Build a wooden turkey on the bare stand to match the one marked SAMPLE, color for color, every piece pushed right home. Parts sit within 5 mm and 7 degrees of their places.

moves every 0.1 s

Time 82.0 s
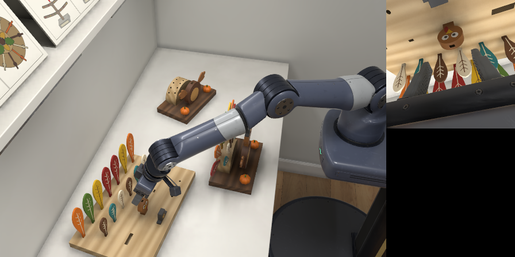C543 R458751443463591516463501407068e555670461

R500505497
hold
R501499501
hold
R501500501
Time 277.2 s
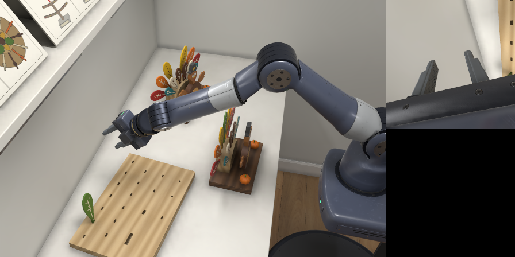C543 R435720472428563528561577483047e550639449

R489507471528475489500
R489507469529475489500
R489508468529474489500
R488507468529474489500
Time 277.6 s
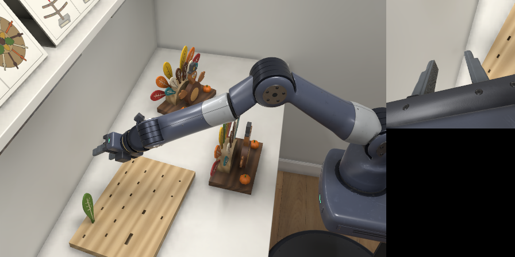C543 R430723458428564528569561539047e546645442

R488508468529475490500
R487509465528475490500
R487510463528475489500
R488509467524479491500
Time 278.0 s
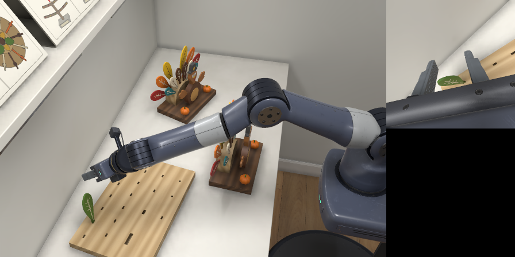C543 R423728443429564528554524581047e542655434

R489509471519483493500
R493507479513488495500
R496505487508493497500
hold
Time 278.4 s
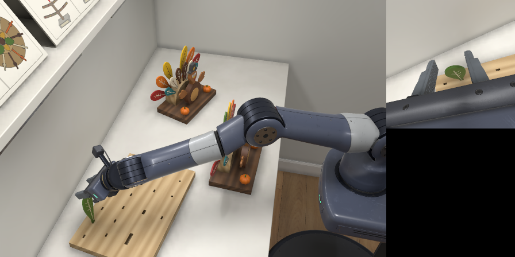C543 R420731434429564529539502592047e540665429

R501500499501499500500
hold
R501499501
hold
R501500501
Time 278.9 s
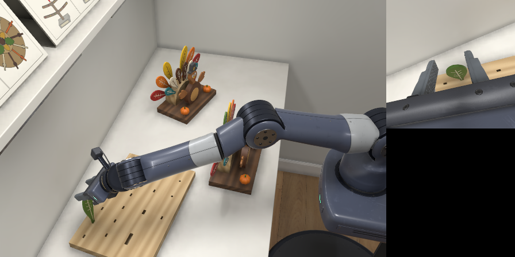C543 R419732433429564529537500593047e540665429

R500507501
R498516501
R498521501499499499500
R499521501
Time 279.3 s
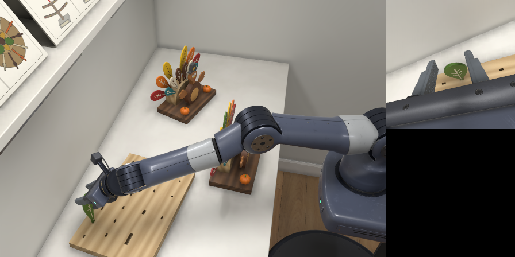C543 R418738433429565528537500593047e539671429

R500517502
R501513501
R501509500
R501506500
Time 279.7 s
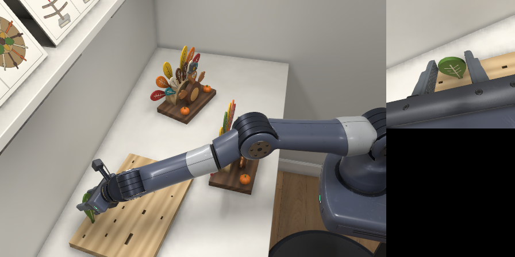C543 R418745433429565528537500593047e538675429

R501503500
R502500501
hold
R501498501500500500485
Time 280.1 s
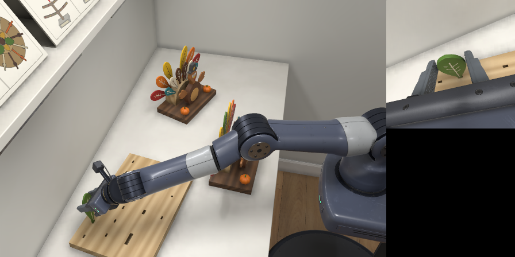C543 R418746433429565528536500593047e538676429

hold
hold
hold
hold
hold
